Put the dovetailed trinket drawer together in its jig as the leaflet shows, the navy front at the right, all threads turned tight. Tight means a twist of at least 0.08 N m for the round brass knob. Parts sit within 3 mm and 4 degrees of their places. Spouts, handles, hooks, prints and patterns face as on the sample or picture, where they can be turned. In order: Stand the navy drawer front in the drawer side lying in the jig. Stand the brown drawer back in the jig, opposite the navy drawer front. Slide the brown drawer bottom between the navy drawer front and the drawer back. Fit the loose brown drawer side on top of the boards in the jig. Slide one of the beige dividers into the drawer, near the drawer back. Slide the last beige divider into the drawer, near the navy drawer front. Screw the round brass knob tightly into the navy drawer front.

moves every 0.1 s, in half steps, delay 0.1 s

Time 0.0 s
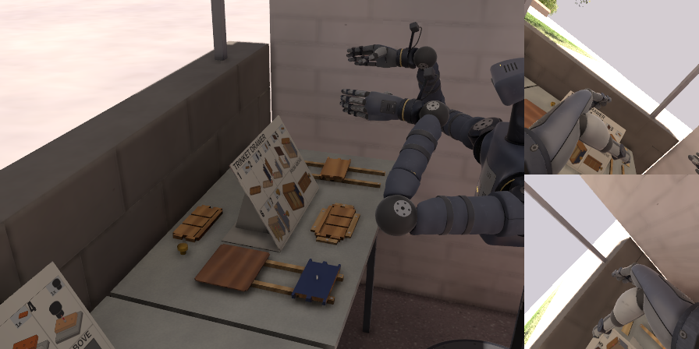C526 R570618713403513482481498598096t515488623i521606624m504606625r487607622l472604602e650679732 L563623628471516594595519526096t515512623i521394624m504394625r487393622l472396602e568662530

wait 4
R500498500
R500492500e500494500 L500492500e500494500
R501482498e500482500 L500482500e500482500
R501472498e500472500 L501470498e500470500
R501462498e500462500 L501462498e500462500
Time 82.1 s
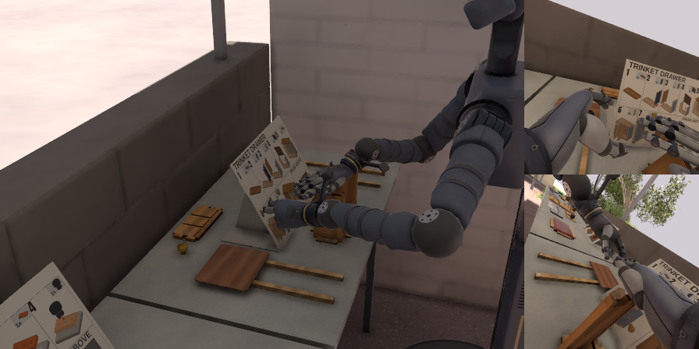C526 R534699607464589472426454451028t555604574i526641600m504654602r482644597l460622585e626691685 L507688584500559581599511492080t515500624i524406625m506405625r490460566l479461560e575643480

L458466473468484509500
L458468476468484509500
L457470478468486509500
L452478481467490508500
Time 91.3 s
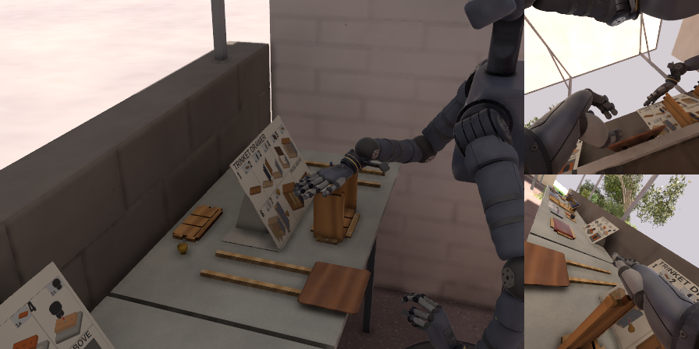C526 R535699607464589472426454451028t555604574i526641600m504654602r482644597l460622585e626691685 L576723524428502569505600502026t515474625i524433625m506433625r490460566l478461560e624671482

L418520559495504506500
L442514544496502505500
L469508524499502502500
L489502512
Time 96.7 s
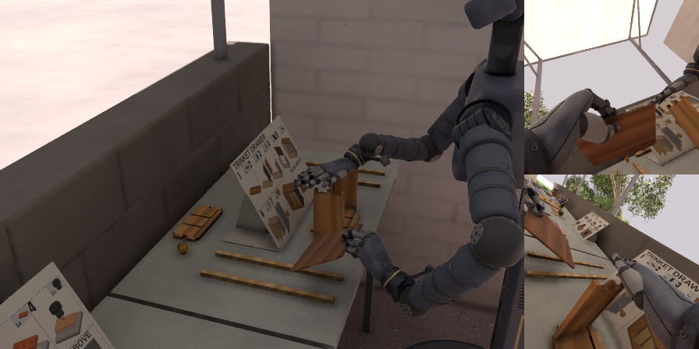C526 R537697617462588471420453461029t555604574i526641600m504654602r482644597l460622585e632692688 L544689550439526575524596487001t516462623i524445625m506446625r490457556l478458551e600642470

R506498529497508498500 L474440521492508481500e362370557
R508496533497510498500 L465430524488508479500e393358570
R510494540494512498500 L461414526485508474500e435342576
R512492544492514497500 L461406526484510471500t500483493i497512495r500499500e464330588
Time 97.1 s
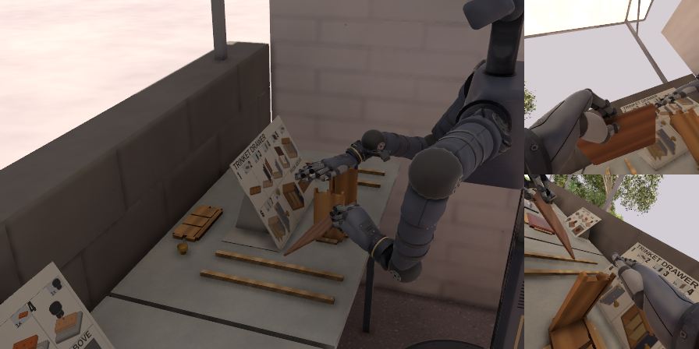C526 R538697624462588471417454469028t555604574i526641600m504654602r482644597l460622585e637692690 L537676555450542576540589477001t516462623i524445625m506446625r490457556l478458551e571610481

R514492545494514498500 L460406527486510469500e490336600
R512494544494512498500 L458408529486510469500e529354584
R510494543492512497500 L458408529486512469500e567378558
R509492542494514498500 L457408528486512469500e584402538
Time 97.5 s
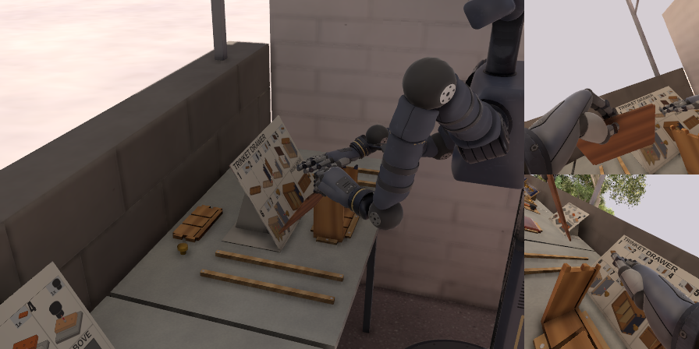C526 R541695635460587470413454482028t555604574i526641600m504654602r482644597l460622585e645692694 L527653562472563572559571461001t515461623i523445625m506446625r490457556l478458551e574568503

R512494541494514498500 L458410526486510469500e582426531
R510492543494514498500 L460412530486508469500e568446526
R509494544494514498500 L463416542485508466500e554466511
R509496544494514495500 L475434564486502469500e536484499
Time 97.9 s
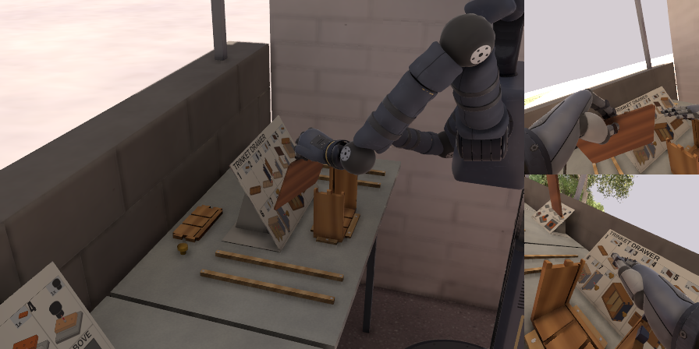C526 R543693643459586470411455492028t555604574i526641600m504654602r482644597l460622585e649692696 L521637568492574566569553450001t515461623i522445625m506446625r490457556l478458551e587557508

R510498543494514495500 L491456583488494473500e516496499
R512500541492512497500 L511488596492490481500e494518475
R512504541492512497500 L526514599496486489500e468558436
R510506533495512496500 L529524582498488493500e444612398
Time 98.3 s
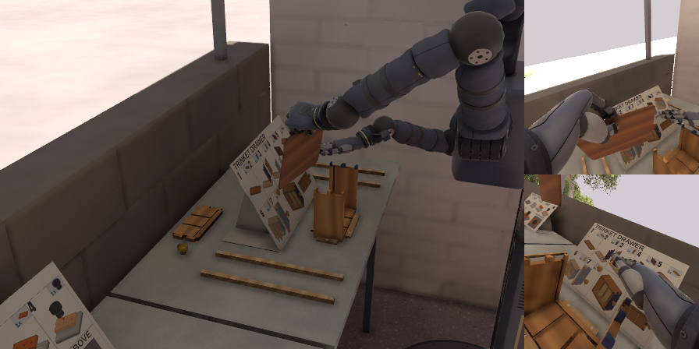C526 R545693653458585469410457504028t555604574i526641600m504654602r482644597l460622585e655691698 L520630587502581559578535449001t515462623i522446625m506446625r490457556l478458551e590556507

R507506520497508498500 L528524556498492493500e427654393
R505506516497506498500 L523520540498492496500e433636430
R506508519497506498500 L515516536498490499500e446580479
R511512526496508499500 L522520557498490499500e442534521
